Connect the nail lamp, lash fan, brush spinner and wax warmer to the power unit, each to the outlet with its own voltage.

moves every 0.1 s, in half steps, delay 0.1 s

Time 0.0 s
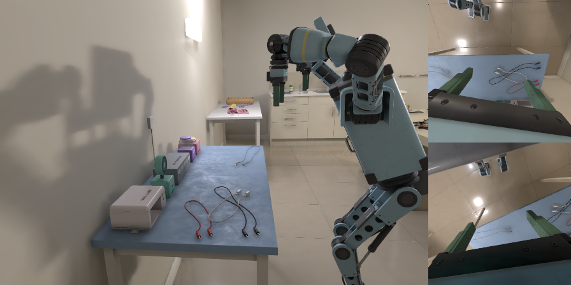C513 R612523606500600499463499407110e638485677 L562529526500600501464500407110e614490472

hold
B500501500
B501503501
B502506502
B504510503
B505513504
B506516505
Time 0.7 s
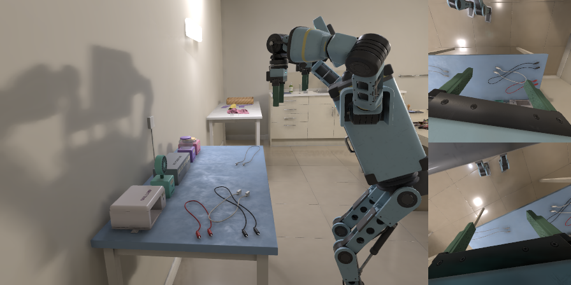C513 R610523604500600499464499407110e635485675 L561529524499600500464500407110e613490469

B506519506
B507521507
B508524508
B510527509
B510529509
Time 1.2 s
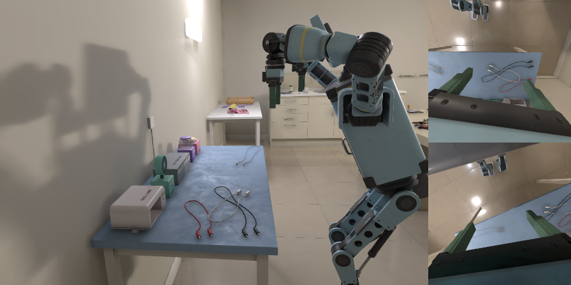C513 R602523594500600499466499406110e626485665 L555529512499600500467500406110e609490459

B511531510
B511533511
B512534511
B512535511
B513537512
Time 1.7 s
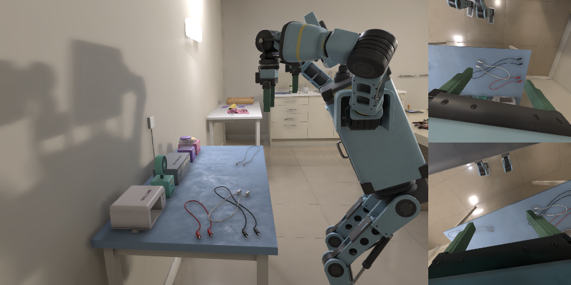C513 R590523576500600499470499405110e611485648 L546529493499600500470500405110e602490442

B513538513
B513539513
B513539512
B514539512
B514539513
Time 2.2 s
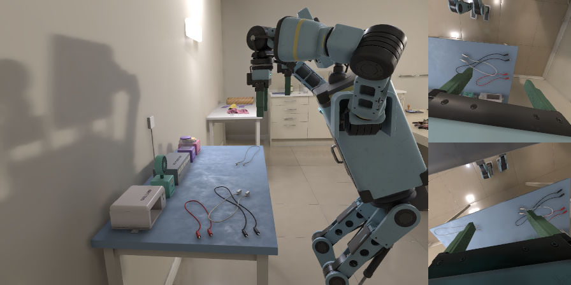C513 R576523555500600499474499403110e594485628 L536529469499600500475500403110e595490421

B513539513
B513538512
B513537512
B512535511
B512534511
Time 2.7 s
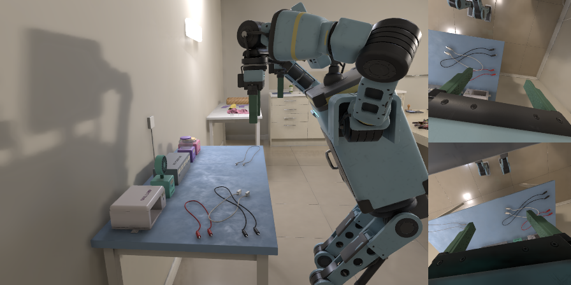C513 R563523532500600499479499402110e577485606 L528529445499600500479500402110e588490400

B511533511
B511531510
B510528509
B509526508
B508524508
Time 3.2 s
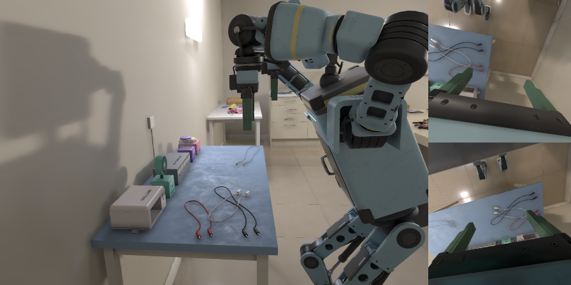C513 R553523513500600499483500401110e565485588 L521529425499600501483500401110e583490382

B508521507
B507519506
B505516505
B504513504
B503509503
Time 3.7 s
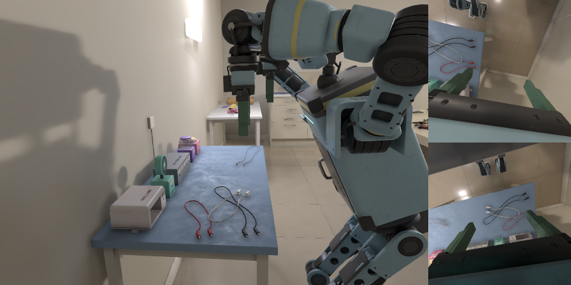C513 R547523501500600499485500401110e557485576 L517529412499600500486500401110e581490371

B502506502
hold
hold
hold
hold
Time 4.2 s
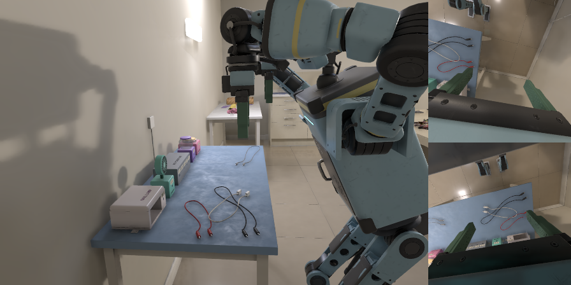C513 R546523498500600499486499401110e555485573 L517529408499600500486500401110e580490368

hold
R499502498500500500460
R492514496500506497460
R482532491499512493460
R469552484498518491460
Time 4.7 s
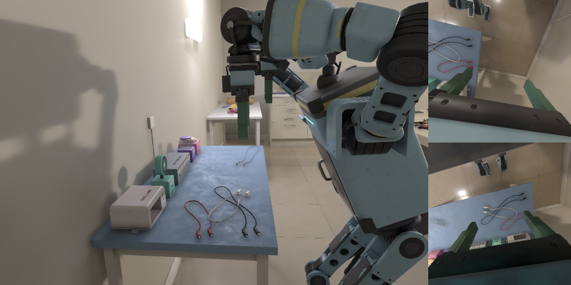C513 R546524498501600499484500401092e555486572 L517529409499600500486500401110e580490368

R459568479495524488460
R454578476496530485460e469540487
R451584473496532485500e469542484
R450586471493532485500e466548484
R449586470491532486500
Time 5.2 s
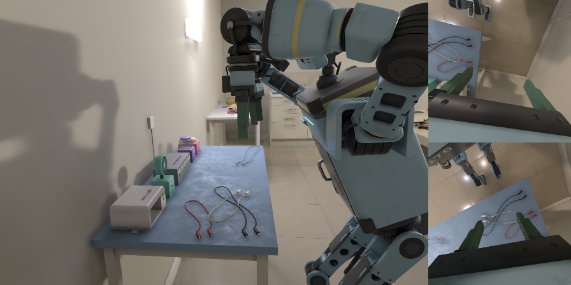C513 R535543492513599495461500408066e546496569 L517529409499600500486500401110e580490368

R447586471491532486500
R447586471491532486500
R447584471490532488500
R447584471488532489500e477560488
R449584470485532489500e481558487 Le499504498
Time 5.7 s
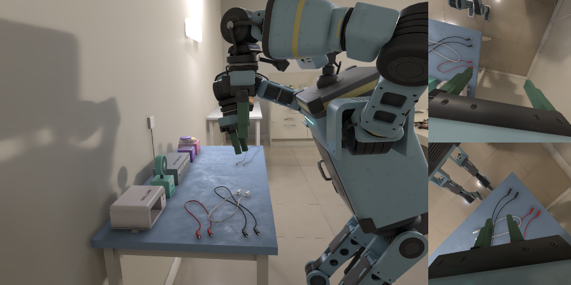C513 R520567484522596482435500424030e538512565 L517529409499600500486500401110e580490368

R446584470485532489500
R445582468487532490500
R446586470487532490500
R443584469486532493500
R443584469485530494500
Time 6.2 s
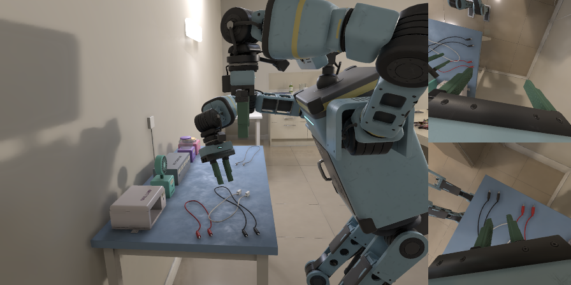C513 R506591476524590463415501447030e533530561 L517529409499600500486500401110e580490368

R447578471485530494500
R451570473486528496500
R461554478487522497500
R473538486492514499500
R485518494496508501500
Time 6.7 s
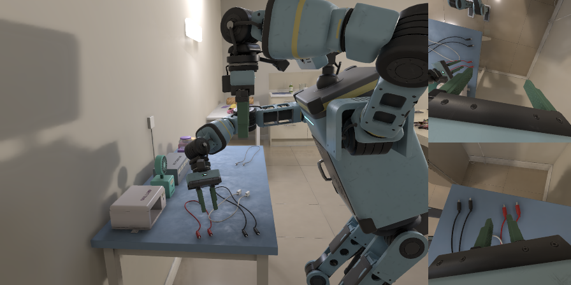C513 R493611469517583447405501470030e533548554 L517529409499600500486500401110e580490368

hold
hold
hold
R502514490500500500494
R505530481
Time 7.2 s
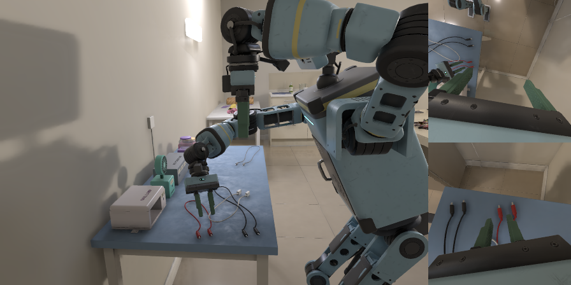C513 R491614468515582445404500473030e533550554 L517529409499600500486500401110e580490368

R508546472
R507550471
R506540476
R503522487
R501510494
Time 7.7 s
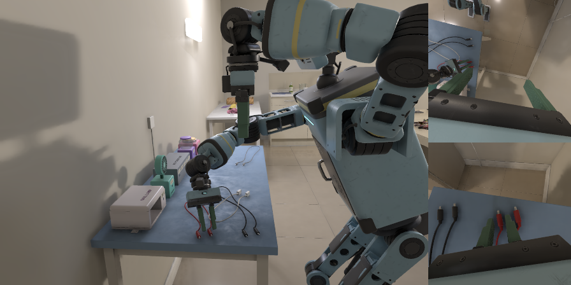C513 R493624461516582445404500473024e535557546 L517529408499600500486500401110e580490368

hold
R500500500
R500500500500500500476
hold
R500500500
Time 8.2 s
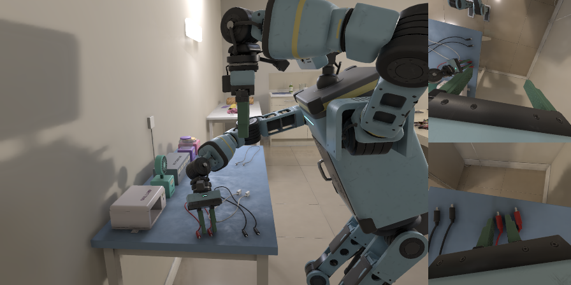C513 R493626461515582445404500473020e535558545 L517529409499600500486500401110e580490368

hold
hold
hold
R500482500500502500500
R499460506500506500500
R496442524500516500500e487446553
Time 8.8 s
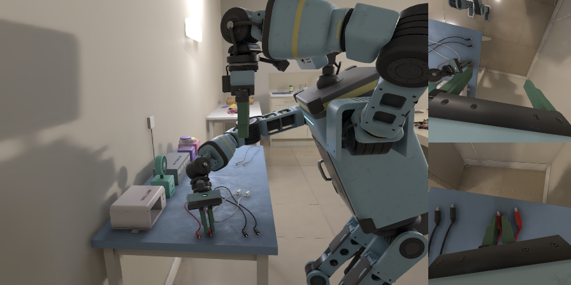C513 R493624461515582445403500474011e535557546 L517529409499600500486500401110e580490368

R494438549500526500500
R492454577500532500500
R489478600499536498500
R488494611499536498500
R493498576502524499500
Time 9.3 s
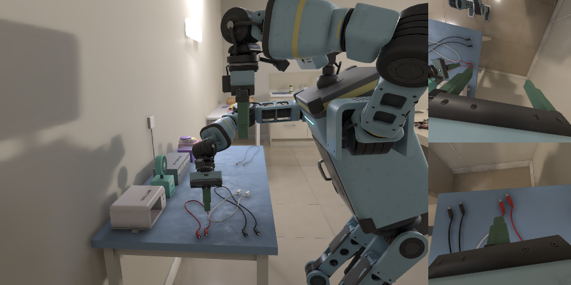C513 R491612477500582443400500499000e533543568 L517529409499600500486500401110e580490368

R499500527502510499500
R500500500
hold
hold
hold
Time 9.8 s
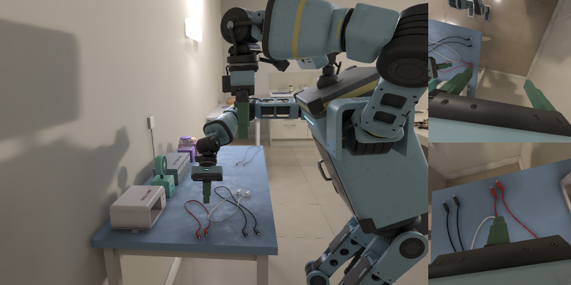C513 R490611486494582443401500510000e535539577 L517529408499600500486500401110e580490368

R499504483500494500530
R498508463500486500500
R495512441500478500500
R494514430500472500500
R494512437498476501500
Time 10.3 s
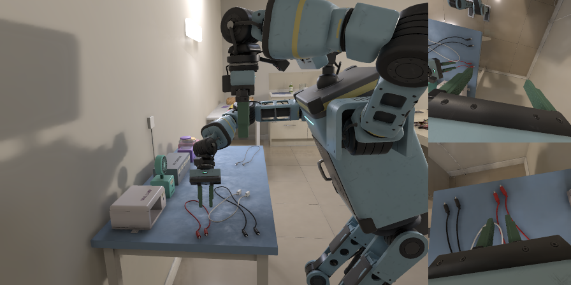C513 R489613479500582443400500500030e533544569 L517529409499600500486500401110e580490368

R497508456498484501500
R499504477500492500500
hold
hold
R498500501
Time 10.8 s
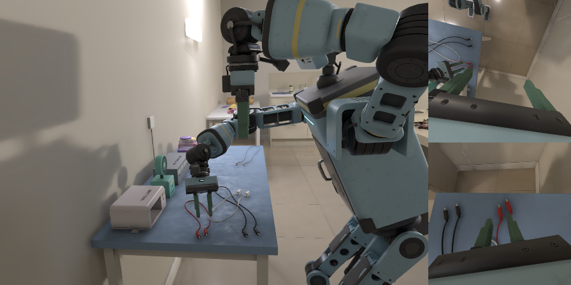C513 R489615469508582443401500487030e533550557 L517529409499600500486500401110e580490368

R499502498498500501494
R499512493
R502526483500500500500
R503540472
R503544469
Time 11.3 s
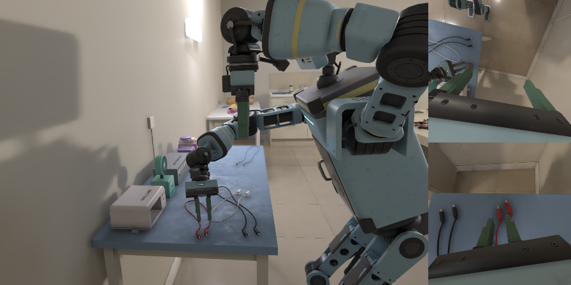C513 R489619467508582443401500487024e533552555 L517529409499600500486500401110e580490368

R501534476
R501520486
R501510494
hold
R502508499502500499476
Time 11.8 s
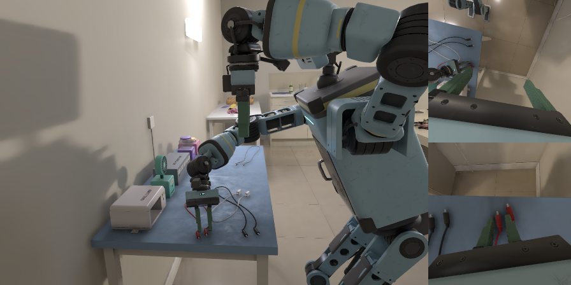C513 R489625462507582443401499487024e534557548 L517529409499600500486500401110e580490368

hold
hold
hold
hold
hold
R500482500500502500500
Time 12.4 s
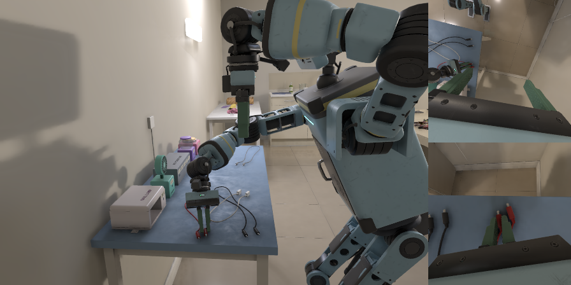C513 R489626462508582443401500487011e534557548 L517529409499600500486500401110e580490368

R500462503500506500500
R496442524500516500500
R496438548500524500500
R493454579500530500500e496430589
R492478600500534500500e505438597
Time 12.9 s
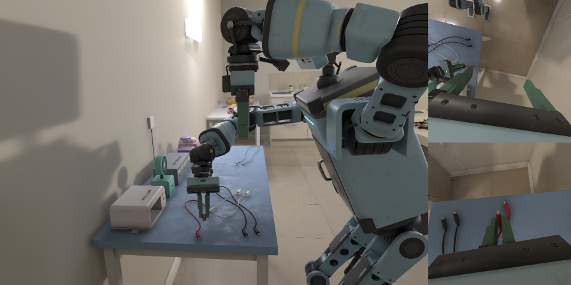C513 R488613469499582443400499501011e533547558 L517529408499600500486500401110e580490368

R491492611499534498500
R491498611499534498500
R491500611500534500500
R491498611502532499500
R490498613502534499500
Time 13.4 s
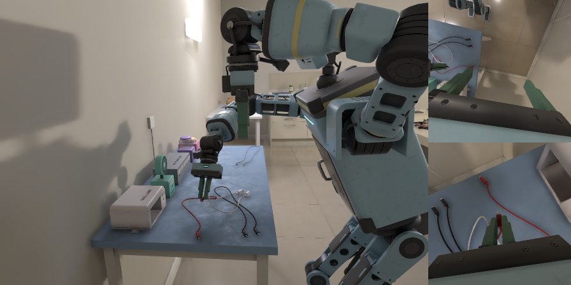C513 R486612499481582446406500533011e537534583 L517529409499600500486500401110e580490368

R490500613500534500500e534456560
R493500613500534500500e537466560
R493500613502534499500e541494568
R493500613502534499500e548516577
R493498613500534500500e558530582
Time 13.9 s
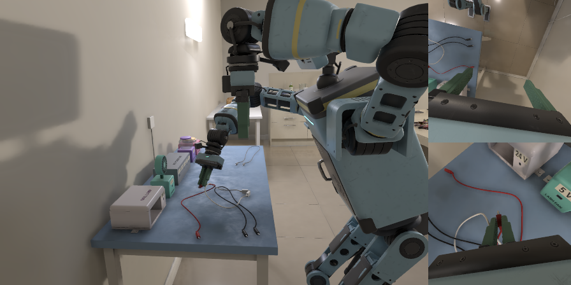C513 R484611530465582455421500561011e547526602 L517529408499600500486500401110e580490368

R493498613500534500500e559528573
R491500614500534500500
R493502613500534500500
R490496613500534500500
R493498613500534500500e550520541
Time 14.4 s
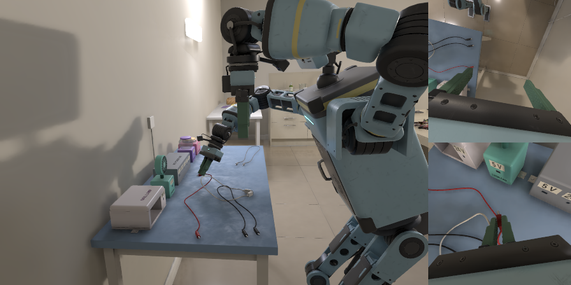C513 R482611562452582468445500583011e562531620 L517529409499600500486500401110e580490368

R494498614500534500500e549518537
R495500616500534500500e547508531
R492496616500534500500e538504523
R494502614500534500500e535506520
R494500614500534500500e528504515
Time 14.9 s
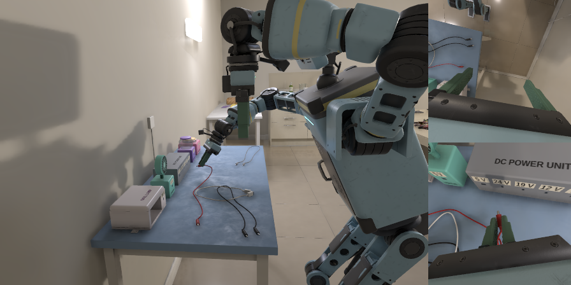C513 R481611593445582485474501597011e575534629 L517529409499600500486500401110e580490368

R494498614500534500500e523504512
R493502613500534500500e518504509
R481512602502532499500e496508498
R470522582502528499500e477508488
R466526549501520502500
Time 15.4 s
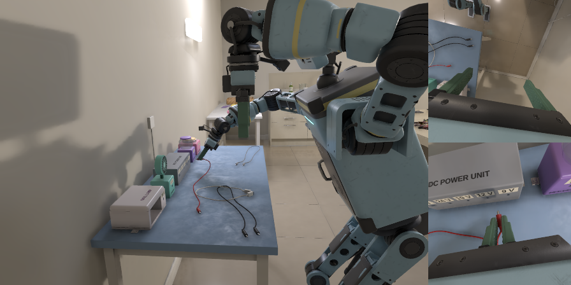C513 R478612623443582503505501600011e580536632 L517529409499600500486500401110e580490368

R468526521501512502500
R478514505
hold
hold
hold
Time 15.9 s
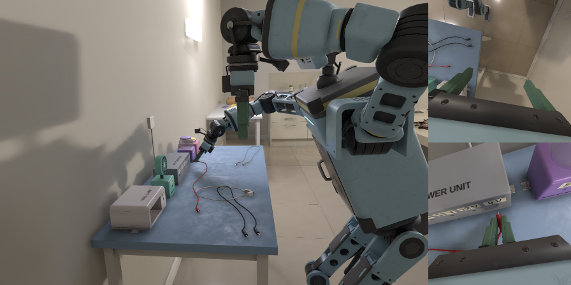C513 R472616628443582508513500599011e573538628 L517529409499600500486500401110e580490368

R496502501
R490502501500500497500
R484500503
R481500503
R483500501
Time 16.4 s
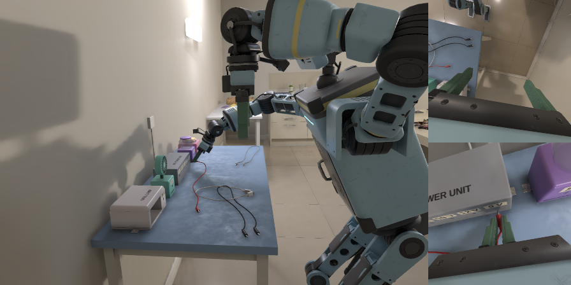C513 R470617629444583508513500599011e571539627 L517529409499600500486500401110e580490368

R483498501
R486498502
R483500501
R481500503
R480500501
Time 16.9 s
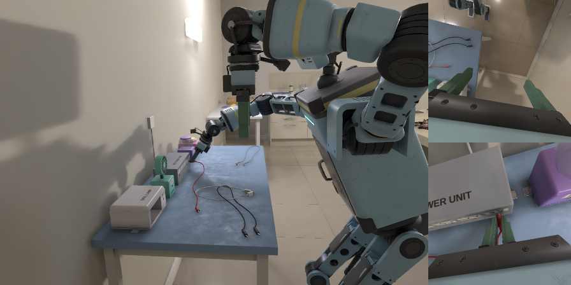C513 R467617629445583508513500599011e568540625 L517529409499600500486500401110e580490368

R486500502
R486500502
hold
hold
hold
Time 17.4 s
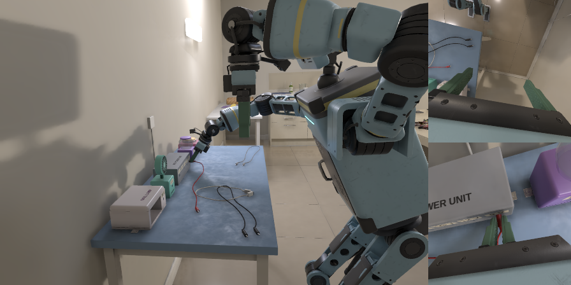C513 R466617629445584508513500599011e567540624 L517529408499600500486500401110e580490368

R493500501
R502500499
hold
hold
hold
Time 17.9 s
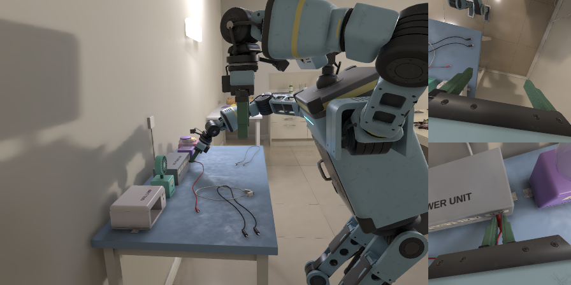C513 R466617629444583508513499599011e568540625 L517529409499600500487500401110e580490368

R499500498498500501520
hold
hold
R501496502
R510486499
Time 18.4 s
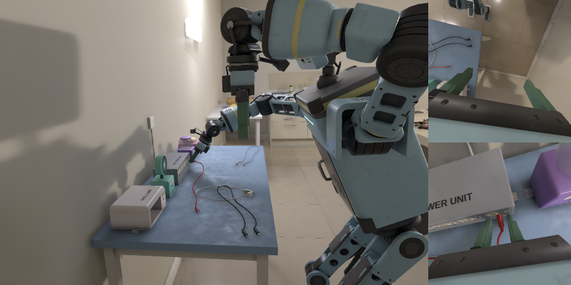C513 R466617629444582507513500599031e568540625 L517529409499600500486500401110e580490368

R520472496500498500500
R530460486502488499500
R534454472502478499500
R529462450500470500500
R520476434500466500500e518486509
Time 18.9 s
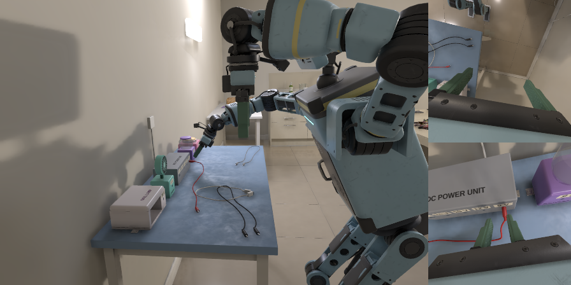C513 R473607624443582502502499600031e575536630 L517529409499600500486500401110e580490368

R510492421500462500500
R502502418500462500500
R501508416500462500500
R500508419500462500500
R502508418500462500500
